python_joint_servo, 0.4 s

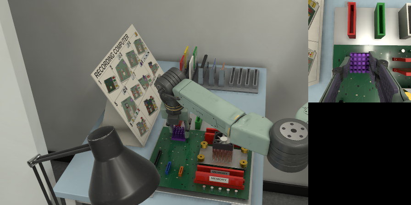R joints -64 85 86 100 76 82 55, 725 35 52, 0 -38 -93, -100 -1 0, 39. Torso joints 621. Base. Camera 509 1024 809, 24 -81 -54, -97 -25 -5
arm.servo_j([-1.117, 1.476, 1.499, 1.742, 1.334, 1.436, 0.952])
arm.gripper.move(0.039)
torso.move(0.621)
base.move(0.000, 0.000, 0.000)

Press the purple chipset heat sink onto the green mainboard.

arm.servo_j([-1.119, 1.479, 1.496, 1.745, 1.332, 1.435, 0.950])
arm.gripper.move(0.027)
torso.move(0.619)
